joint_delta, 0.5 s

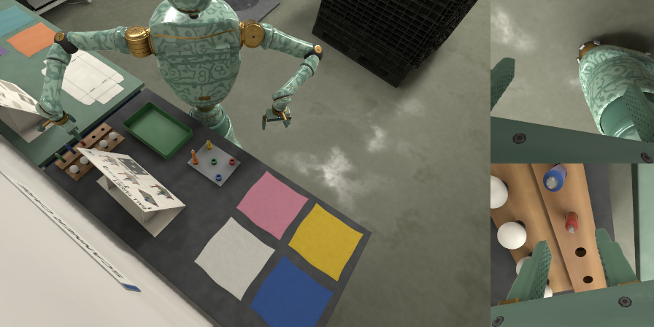R joints 101 105 -117 91 111 -82 56, 252 -639 114, -1 0 -100, -71 -70 1, 46. L joints 29 74 -46 128 95 -99 79, 322 340 100, 0 0 -100, 0 -100 0, 110. Torso joints 367. Base. Camera 1107 8 1227, -46 11 -88, 16 99 4

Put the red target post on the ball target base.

R488477456479489570474500 L501500500500500500500500 B500500500
